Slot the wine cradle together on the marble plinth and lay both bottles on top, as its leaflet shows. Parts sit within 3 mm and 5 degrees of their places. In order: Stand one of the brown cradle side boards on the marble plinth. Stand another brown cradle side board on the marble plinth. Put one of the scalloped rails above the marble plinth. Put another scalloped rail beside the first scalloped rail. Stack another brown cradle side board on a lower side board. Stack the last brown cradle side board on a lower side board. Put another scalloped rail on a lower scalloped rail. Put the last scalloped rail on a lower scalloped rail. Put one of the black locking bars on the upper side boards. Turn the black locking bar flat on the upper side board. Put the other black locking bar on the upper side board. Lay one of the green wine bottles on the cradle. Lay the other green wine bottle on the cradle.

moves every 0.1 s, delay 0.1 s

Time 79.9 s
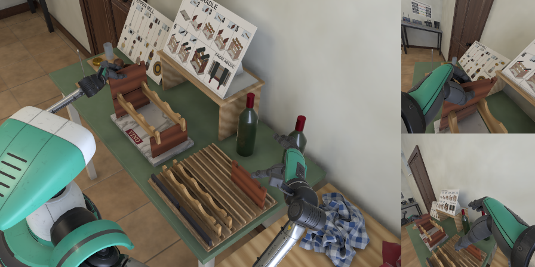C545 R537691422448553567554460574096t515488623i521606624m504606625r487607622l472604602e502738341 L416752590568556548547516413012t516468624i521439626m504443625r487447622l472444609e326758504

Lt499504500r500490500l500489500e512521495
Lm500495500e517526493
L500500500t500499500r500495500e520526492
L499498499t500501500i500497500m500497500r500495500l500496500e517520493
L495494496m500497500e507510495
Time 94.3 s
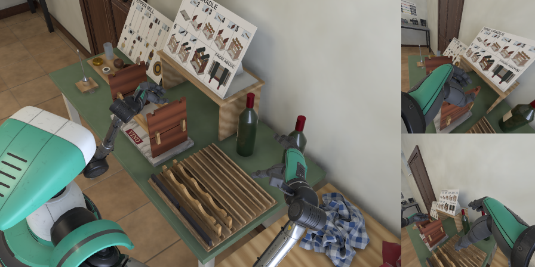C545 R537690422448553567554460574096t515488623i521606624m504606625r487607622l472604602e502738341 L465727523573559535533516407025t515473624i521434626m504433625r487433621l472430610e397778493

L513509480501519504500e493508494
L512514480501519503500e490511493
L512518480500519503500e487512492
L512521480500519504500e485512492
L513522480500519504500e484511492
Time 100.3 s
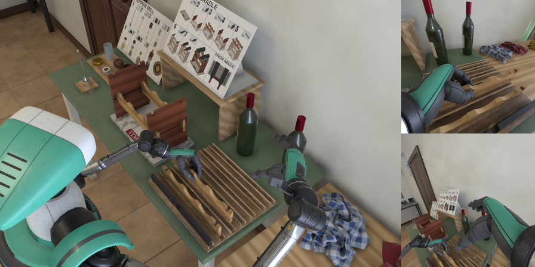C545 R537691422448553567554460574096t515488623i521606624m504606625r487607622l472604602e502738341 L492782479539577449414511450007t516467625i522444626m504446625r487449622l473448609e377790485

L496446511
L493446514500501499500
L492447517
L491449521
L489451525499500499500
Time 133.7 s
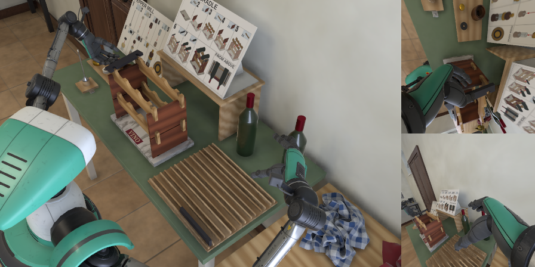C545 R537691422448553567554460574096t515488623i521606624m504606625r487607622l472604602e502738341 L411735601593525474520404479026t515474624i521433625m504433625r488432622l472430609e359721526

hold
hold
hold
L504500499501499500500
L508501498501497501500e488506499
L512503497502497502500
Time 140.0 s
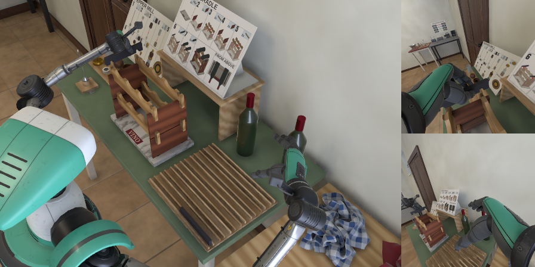C545 R537691422448553567554460574096t515488623i521606624m504606625r487607622l472604602e502738341 L426726596527586543554524419008t515467625i521444625m504445625r488448622l472448609e352722525

hold
hold
hold
hold
L500502500497502500500
L500506501495504500500
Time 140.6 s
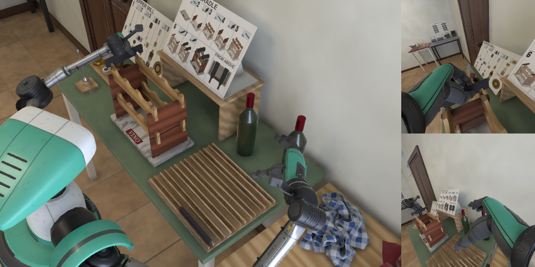C545 R537691422448553567554460574096t515488623i521606624m504606625r487607622l472604602e502738341 L426728596527586543553524419008t515467625i521444625m504445625r488448622l472448609e352723525

L500510500
L500512500499502499500t499487496r500504498
L499511500
L499508500500500500500
L500505499
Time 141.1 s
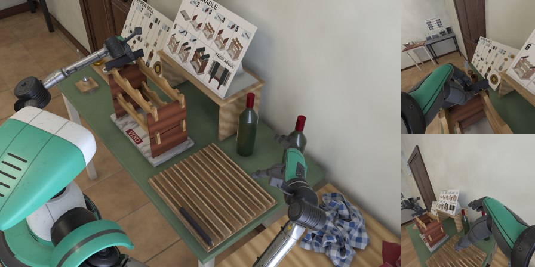C545 R537691422448553567554460574096t515488623i521606624m504606625r487607622l472604602e502738341 L426734597529588538550520416008t515467625i521444625m504445625r487449622l473448609e350724524

L500504499
L500503500
L500503500
L500503500
L499504500
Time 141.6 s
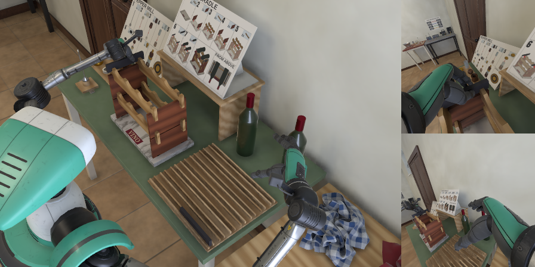C545 R537691422448553567554460574096t515488623i521606624m504606625r487607622l472604602e502738341 L426736596529588538550520416008t515467625i521444625m504445625r487449622l473448609e349724524

L499505500
L500506499
L500506499t499485495i499509497r501504498
L499506499t499483494i499510496m500502499
Lt499482494i499512496
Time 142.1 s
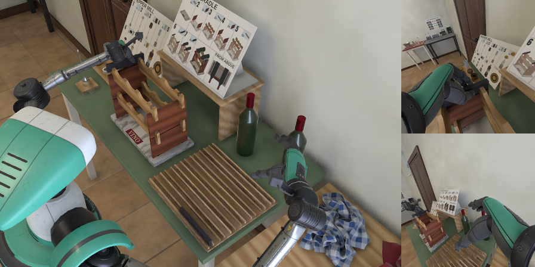C545 R537691421448553567554460574096t515488623i521606624m504606625r487607622l472604602e502738341 L426738596529588538550520416007t516466624i521443626m504445626r487449622l473448609e349725524

Lm500503499
Lt498484495
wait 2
L499502501499500500500
L499499501498500499500
L499499500499500498500
L499500501500501498500t497483494
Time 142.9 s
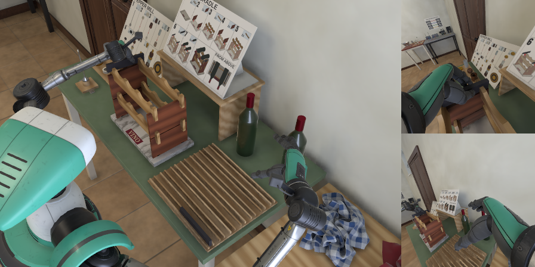C545 R537691422448553567554460574096t515488623i521606624m504606625r487607622l472604602e502738341 L426738596530588537550519416007t516466625i522443626m504445626r487448622l473448609e349725524

L499501501t497485495i499511496
L499502499501500499500t497483494i498512495
L499501498501499499500t496487496i499509497m500501499
L499500498501498499500t496488496
L500500499t497488496
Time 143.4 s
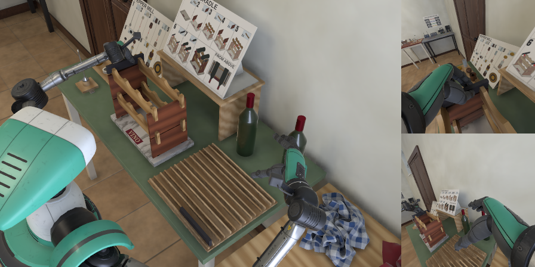C545 R537691422448553567554460574096t515488623i521606624m504606625r487607622l472604602e502738341 L426738596532587538550518416007t515467625i521444626m504445626r487448622l473448609e347725524

L500501499501500499500
L499502499502501498500
L499503499502501497500
L499504499502500497500
L500503500501500498500t497486495i499509496
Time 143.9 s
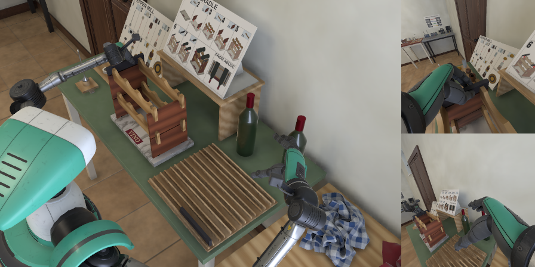C545 R537690422448553567554460574096t515488623i521606624m504606625r487607622l472604602e502738341 L426739596535585540551519416008t515467625i522444626m504445625r487448622l473448609e345725523

L500503500t497484495i499511496m500502499
Lt497483494i499512495
hold
Lt498490497i499507498r501503499
L500502500t500498500i500501500m500501500r500501500
L500501500t500501500i500499500m500499500r500499500l500499500
Lt500502500i500499500m500498500r500498500l500498500
L501500500t499502500i500498500m500497500r500498500l500497500
L500499500t500502500i500498500m500497500r500497500l500497500
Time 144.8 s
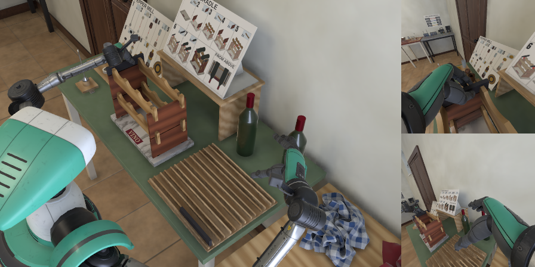C545 R537691422448553567554460574096t515488623i521606624m504606625r487607622l472604602e502738341 L426739596536584541551519416011t516468625i522442626m504444625r487447622l473448609e344725523

L499496499t500503500i500497500m500497500r500497500l500496500
L497491498t500506500i500492500m500491500r501493499l500491500
L496482495t500503500i500493499r500488500l500486500
L497471490500501500500r500490500l500490500
L500464482500504500500l500493500
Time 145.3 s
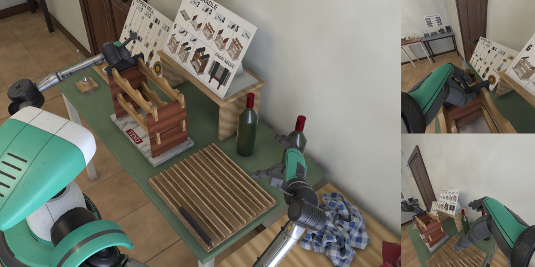C545 R537691422448553567554460574096t515488623i521606624m504606625r487607622l472604602e502738341 L425736595536584541552518416024t515474625i522435626m504435625r488439622l473437610e344725523

L506464469500508501500i499500500
L511469459499511502500e497491499
L516477453499513502500t499500500
L519485450499515502500
L521492449498515502500
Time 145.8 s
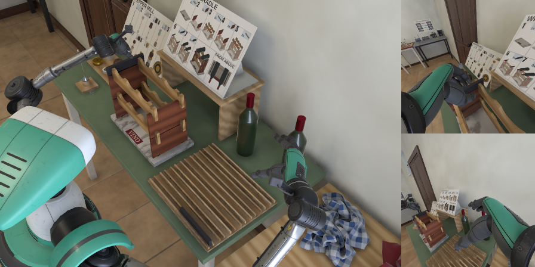C545 R537690422448553567554460574096t515488623i521606624m504606625r487607622l472604602e501738341 L429719578540585535538519410025t515473625i521433625m504433625r488433622l473430609e343721522

L521496449498515502500
L522499448499516502500
L523502448499516503500
L523505448498516503500e510496503
L523507449498515502500e511496503
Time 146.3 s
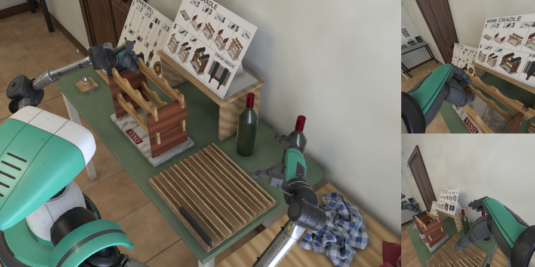C545 R537691422447553567554460574096t515488623i521606624m504606625r487607622l472604602e502738341 L440717550545587522512519402025t515473625i521433625m504433625r488433622l473430609e346721523

L523508449498515502500e514498504
L523510450498515502500e519499504
L524511451498516502500e520500504
L523513451499515502500e522500504
L523515451499515502500e524502504
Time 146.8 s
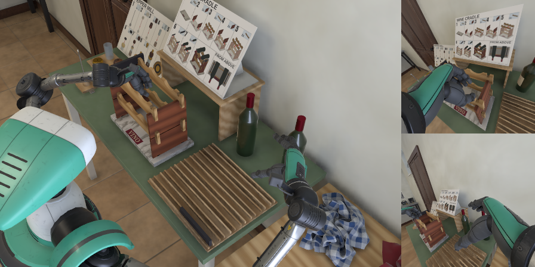C545 R537691422448553567554460574096t515488623i521606624m504606625r487607622l472604602e502738341 L452722523545589507484516403025t515473625i521433625m504433625r488433622l473430609e354720525

L523516451499515502500e527502503
L523517452498515502500e528502502
L523519452498514502500
L523520453499514502500
L523521453499514502500
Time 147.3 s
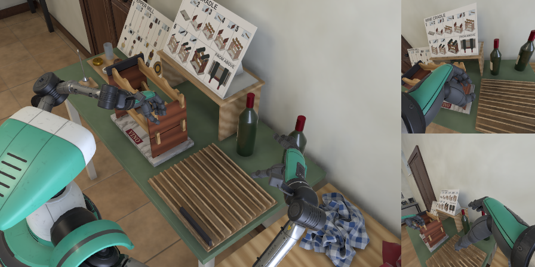C545 R537691422448553567554460574096t515488623i521606624m504606625r487607622l472604602e502738341 L463731497542591494459513410025t515473625i521433625m504433625r488433622l473430609e369721526

L522523454499514502500
L522525455498514502500e531507495
L522527456498514501500e530508493
L521528457499513501500e531511491
L520530458499513501500e530513489
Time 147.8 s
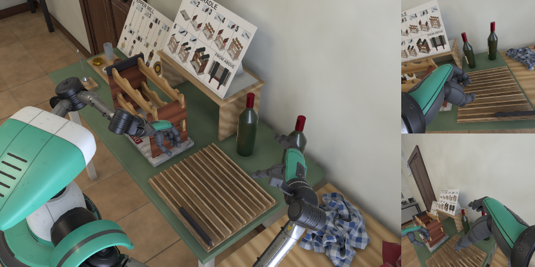C545 R537691422448553567554460574096t515488623i521606624m504606625r487607622l472604602e502738341 L474744472535592482437509423025t515473625i521433625m504433625r488433622l473430609e387724524

L520533460499512501500e529514487
L519536461499512501500e527517487
L519539464499511501500e525518486
L517542467499510501500
L515545471499509501500
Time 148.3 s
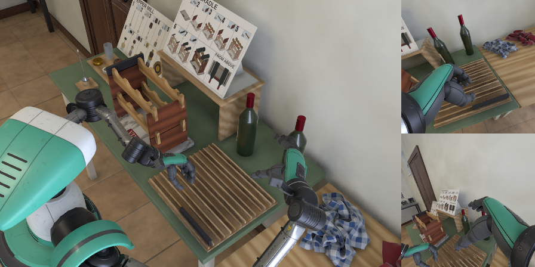C545 R537691422448553567554460574096t515488623i521606624m504606625r487607622l472604602e502738341 L484762450528593474421507439025t515473625i521433625m504433625r488433622l473430609e402732517

L512548476499507501500
L509547483500505500500e508521489
L505542490500503500500e503517493
L503533496e499514496
L501523499e498511498
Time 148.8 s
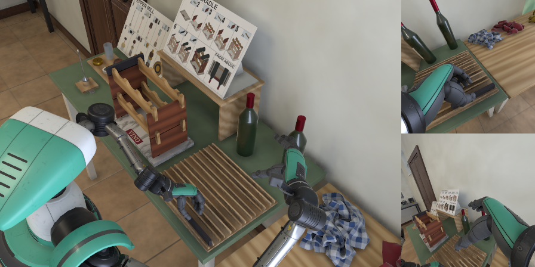C545 R537691422448553567554460574096t515488623i521606624m504606625r487607622l472604602e502738341 L490785438522593470414505449025t515473625i521433625m504433625r488433622l473430609e408743511

L500513500
L500506501500500500500
L500501501
hold
hold
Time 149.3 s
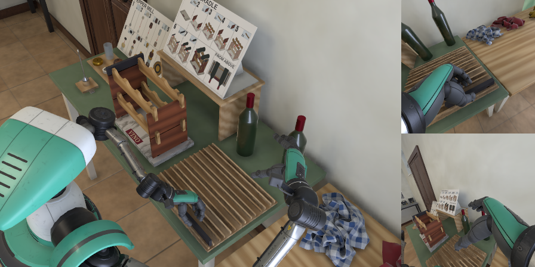C545 R537691422448553567554460574096t515488623i521606624m504606625r487607622l472604602e502738341 L490792438522593470414504449025t515473625i521433625m504433625r488433622l473430609e408747510

hold
L501503501l500501500
L502507502t500498500r500501500l500502500
L502512502t501494499i500502500m500501500
L501514501t500498500m500502500r500502500l500502500
L500513500t500496499
L500509500t500501500m500502500
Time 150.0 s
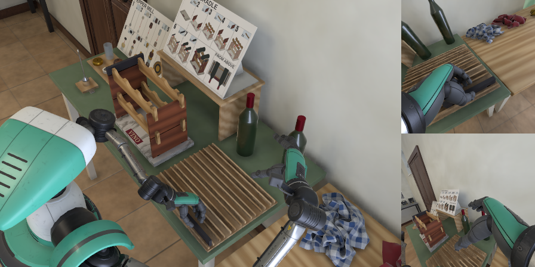C545 R537691422448553567554460574096t515488623i521606624m504606625r487607622l472604602e502738341 L491797438522593470414504449020t515470624i521435625m504434625r488434622l473432610e407749509

L500505500
hold
hold
Lt500498500i500503500m500503500r500504500l500503500
Lt500496500i500505500m500505500r500506500l500506500
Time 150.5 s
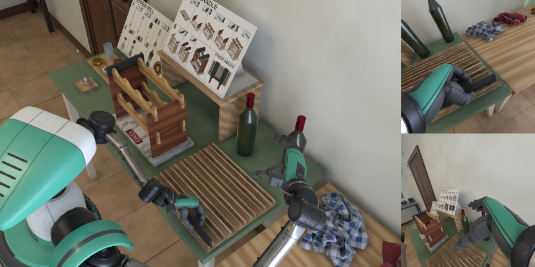C545 R537691422448553567554460574096t515488623i521606624m504606625r487607622l472604602e502738341 L491799438522593470414504449020t515470624i521435625m504436625r488435622l473433610e407750509

Lt500496500m500505500r500506500
Lt500496500i500505500m500505500r500506500l500506500
Lt500496500i500505500m500505500r500506500l500506500
Lt500498500i500501500m500505500r500506500l500506500
Li500502499m500501499l500505500
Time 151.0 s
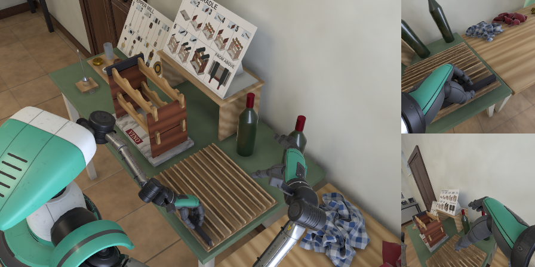C545 R537691422448553567554460574096t515488623i521606624m504606625r487607622l472604602e502738341 L491799438522593470414504449009t515467625i521442626m504443626r487445622l473442610e407750509

Lt500492497i500504498m500501498r500502499
Lt501485495i500508498m500502498r500503499
Lt502481493i500509497m500504498r500504498
Lt501483494
Li499510496r501504498
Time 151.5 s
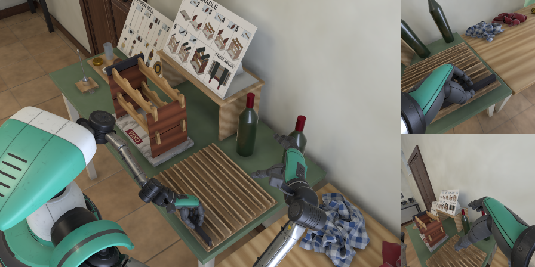C545 R537691422448553567554460574096t515488623i521606624m504606625r487607622l472604602e502738341 L491799438522593470414504449007t516465624i521442626m504443625r487446622l473446610e407750509

hold
Lt501483494i499509497
hold
L499498500
L499493500
